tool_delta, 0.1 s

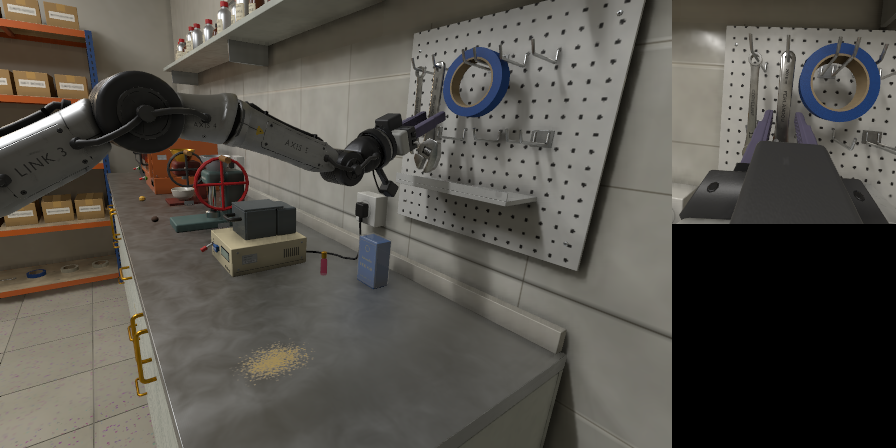R 181 -21 702, 71 -36 61, 65 0 -76, 31. Camera 374, 1 27 96, 100 -4 0

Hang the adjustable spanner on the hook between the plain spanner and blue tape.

R504500479
